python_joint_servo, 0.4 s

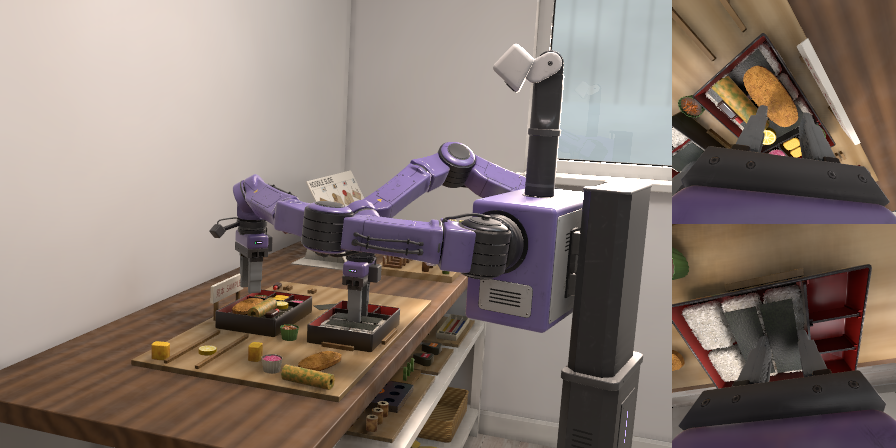R joints 116 -13 67 82 99 80 46, 389 152 55, 0 0 -100, 24 -97 0, 39. L joints 95 33 88 64 -49 -114 -54, 631 235 95, 0 0 -100, 85 -53 0, 46. Torso joints 668. Base. Camera -484 1596 542, 54 -83 -17, -83 -55 4
right.servo_j([2.029, -0.219, 1.163, 1.430, 1.728, 1.404, 0.801])
right.gripper.move(0.039)
left.servo_j([1.660, 0.576, 1.539, 1.111, -0.861, -1.984, -0.940])
left.gripper.move(0.046)
torso.move(0.668)
base.move(0.000, 0.000, 0.000)

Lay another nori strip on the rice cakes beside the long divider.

right.servo_j([2.028, -0.218, 1.162, 1.433, 1.725, 1.397, 0.809])
right.gripper.move(0.042)
left.servo_j([1.660, 0.577, 1.539, 1.112, -0.862, -1.983, -0.940])
